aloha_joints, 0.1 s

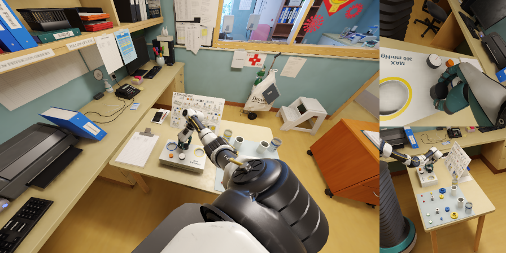R joints 32 29 53 61 -97 -101, 451 -391 853, 0 0 -100, 7 100 0, 37, tips 14 20 125, 24 72 126, 6 71 126, -10 40 66, -21 39 60. Torso joints 457. Base. Head -43 45. Camera 52 -60 1561, 52 -48 -71, -68 -73 0
[0.559, 0.513, 0.923, 1.058, -1.691, -1.767, 0.38, 0.014, 0.020, 0.125, 0.024, 0.072, 0.126, 0.006, 0.071, 0.126, -0.010, 0.040, 0.066, -0.021, 0.039, 0.060, 0.457, 0.000, 0.000, 0.000, -0.747, 0.786]

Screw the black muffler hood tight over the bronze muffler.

[0.385, 0.574, 1.157, 1.161, -1.503, -1.436, 0.32, 0.016, 0.028, 0.124, 0.023, 0.069, 0.125, 0.006, 0.069, 0.125, -0.010, 0.040, 0.065, -0.022, 0.039, 0.059, 0.457, 0.000, 0.000, 0.000, -0.747, 0.786]
